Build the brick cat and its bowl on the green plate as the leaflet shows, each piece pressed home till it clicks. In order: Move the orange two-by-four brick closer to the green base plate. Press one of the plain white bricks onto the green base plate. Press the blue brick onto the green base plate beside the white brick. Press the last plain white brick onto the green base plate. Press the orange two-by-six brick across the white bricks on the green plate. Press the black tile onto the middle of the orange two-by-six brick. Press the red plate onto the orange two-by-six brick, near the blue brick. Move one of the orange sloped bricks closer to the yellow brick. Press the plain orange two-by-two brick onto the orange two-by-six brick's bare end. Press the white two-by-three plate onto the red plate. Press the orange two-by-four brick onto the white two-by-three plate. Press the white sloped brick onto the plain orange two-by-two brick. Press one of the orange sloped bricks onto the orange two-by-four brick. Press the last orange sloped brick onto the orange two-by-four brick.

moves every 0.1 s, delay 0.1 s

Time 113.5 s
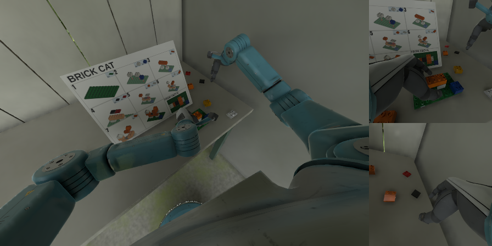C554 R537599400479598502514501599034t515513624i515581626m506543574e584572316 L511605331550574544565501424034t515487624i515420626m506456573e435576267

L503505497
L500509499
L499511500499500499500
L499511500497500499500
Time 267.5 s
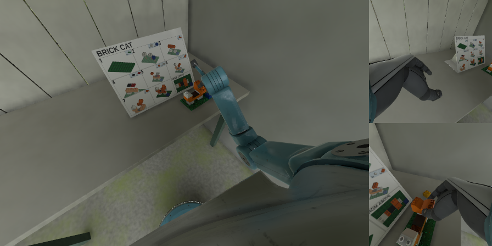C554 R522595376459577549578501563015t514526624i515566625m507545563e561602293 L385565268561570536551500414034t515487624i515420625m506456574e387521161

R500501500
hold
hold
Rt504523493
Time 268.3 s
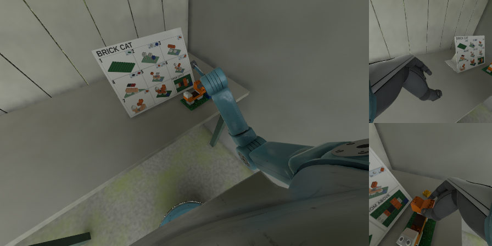C554 R522596376460577549578501563015t516526624i515566625m507545563e561603293 L385565268561570536551500414034t515487624i515420625m506456574e387521161

R501504503
R502505503500501500500
R502504502
R501503501
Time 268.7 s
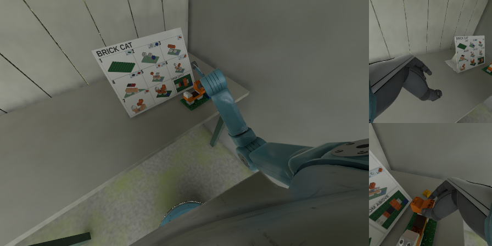C554 R522597378459576551579502561015t516526624i515566625m507545563e561603292 L385565268561570536551500414034t515487624i515420625m506456574e387521161

R501502501
R501502501
R501502501
R500502501
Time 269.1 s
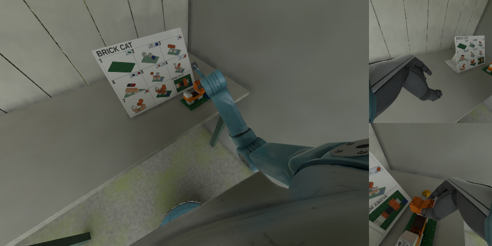C554 R523598378459576551579501561015t516526624i515566625m507545563e561603292 L385565268561570536551500414034t515487624i515420625m506456574e387521161

R500502502e503499502
Rt501523493
R500503500
R500504499499500500500
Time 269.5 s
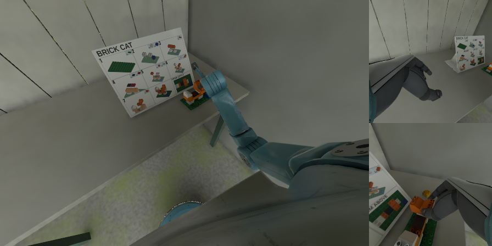C554 R523598379459576551579501561015t516526624i515566625m507545563e562603292 L385565268561570536551500414034t515487624i515420625m506456574e387521161

R499505499
R498507499
R498508499498500499500
R498509499
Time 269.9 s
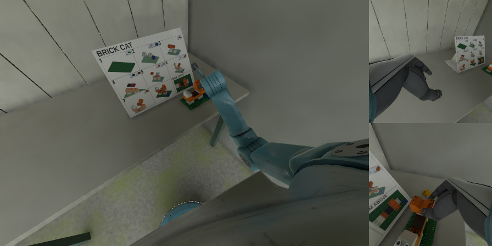C554 R523599379459576551579501561015t516526624i515566625m507545563e562603292 L385565268561570536551500414034t515487624i515420625m506456574e387521161

hold
R499506500
R499503499499500501500
R500500499500500501500
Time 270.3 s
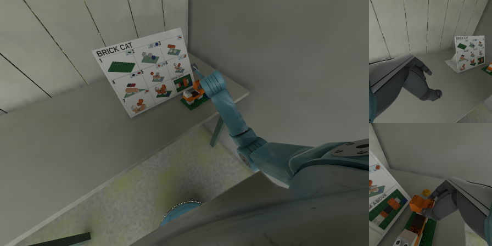C554 R523599379460577550579501561015t516526624i515566625m507545563e562603292 L385565268561570536551500414034t515487624i515420625m506456574e387521161

R500499499
hold
hold
hold
R499503501499500499500t502533488i506467486
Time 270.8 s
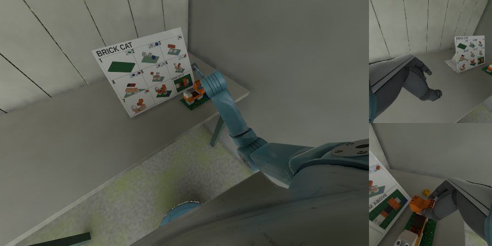C554 R523599378459576550579502561015t515526624i515566625m507545563e562603292 L385565268561570536551500414034t515487624i515420625m506456574e387521161

R499506501497500498500t503538484i507463482
R499508501495500497500t504539483i508461481
R498510501495499497500
R498512501496499498500
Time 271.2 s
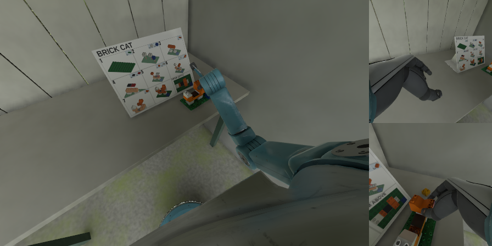C554 R523599379462579548579502561014t516526624i515565625m507545563e561602293 L385565268561570536551500414034t515487624i515420625m506456574e387521161

R498514501
R498516501499500501500
R498518501
R498518501499500501500
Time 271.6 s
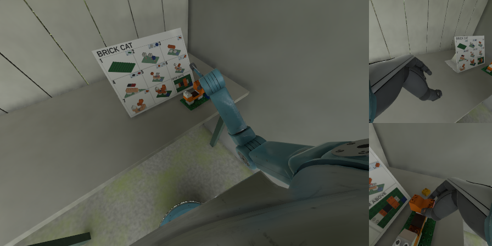C554 R523600379461578548579501561014t516526624i515565625m507545563e561603294 L385565268561570536551500414034t515487624i515420625m506456574e387521161

R498518501499500501500
R497517502
R497516502
R497514502
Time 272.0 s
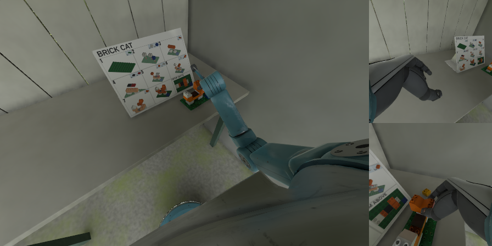C554 R523600379460577550579501561014t517526624i515565625m507545563e561603292 L385565268561570536551500414034t515487624i515420625m506456574e387521162

R498512502
R498510502
R498508502
hold
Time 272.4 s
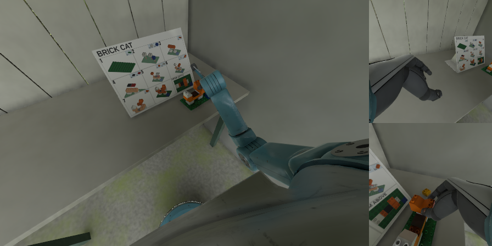C554 R523599379460577549579502561014t516526624i515565625m507545563e561603292 L385565268561570536551500414034t515487624i515420625m506456574e387521161

R498508501
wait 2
R499504501499500500500t502521494i504479493
R499501500500500500500t501500500i500499500
R499500500t500499500i500501500
Rt500499500i499501500
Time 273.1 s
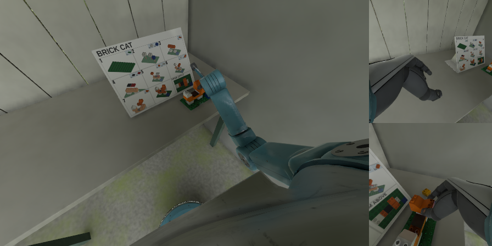C554 R523599378460577549579501561015t516525624i516566626m507545563e561603292 L385565268561570536551500414034t515487624i515420625m506456574e387521161

Rt500499500i500501500
Rt500498500i500502500
Rt500492500i500508500m500499504
R500500500t499488500i500514499m500500506e504498502
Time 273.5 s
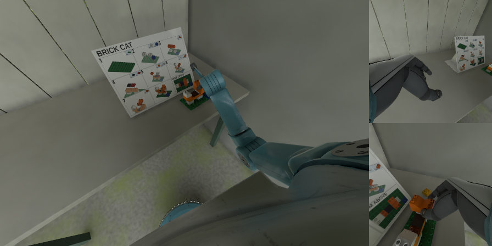C554 R522599378460577549579502561020t516523624i515569626m507545563e561603292 L385564268561570536551500414034t515487624i515420625m506456574e387521161

R501495500t499488500i500513499m500500506
R502488501t499493500i500508500m500500506
R505480501t500497500m500499505
R511475501
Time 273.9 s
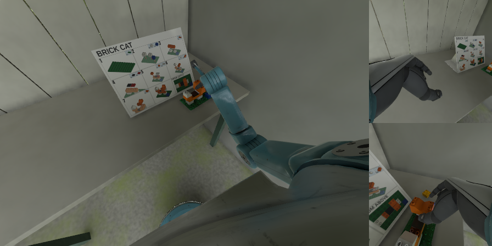C554 R523596378460577549579502561038t515511624i515583625m507544571e561602294 L385565268561570536551500414034t515487624i515420625m506456574e387521161

R524472502m500500502
R535473503499500500500
R541478503
R542484504e526493504
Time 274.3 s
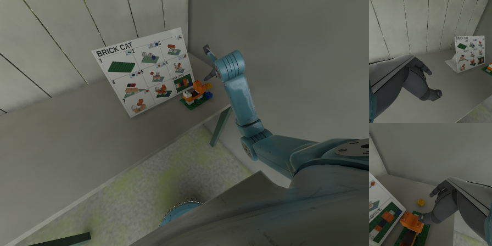C554 R534584379460578549579502561039t515510624i515584626m507544574e564599298 L385565268561570536551500414034t515487624i515420625m506456574e387521161

R539489503
R535492503
R528495502
R523497502499500499500
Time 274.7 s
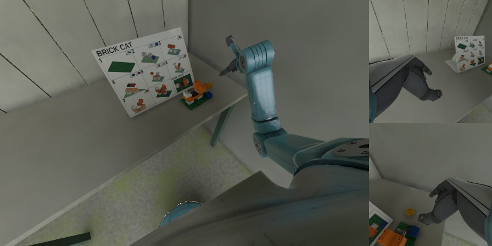C554 R550580381460578549579502561039t515510624i515584626m507544574e574596299 L385564268561570536551500414034t515487624i515420625m506456574e387521161

R517498502
R511499501
R505500500
hold
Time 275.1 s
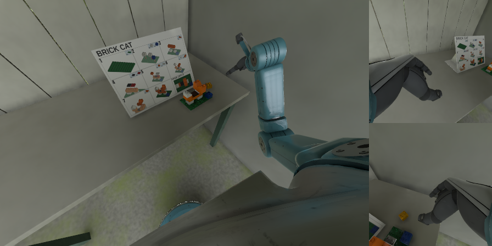C554 R557579381460578548579502562039t515510624i515584626m507544574e578595298 L385565268561570536551500414034t515487624i515420625m506456574e387521161

hold
hold
hold
hold
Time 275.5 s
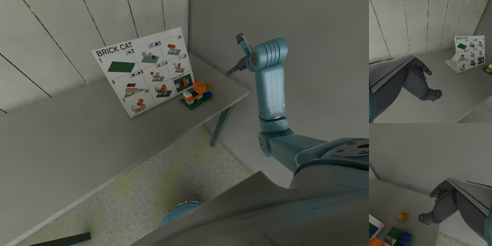C554 R557579381461578548579502561039t515510624i515584626m507544574e578595298 L385565268561570536551500414034t515487624i515420625m506456574e387521161

R500500501
hold
hold
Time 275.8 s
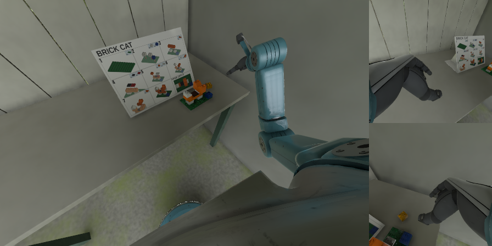C554 R557579381461578548579502561039t515510624i515584626m507544574e578595298 L385565268561570536551500414034t515487624i515420625m506456574e387521161

hold
hold
hold
hold
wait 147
done
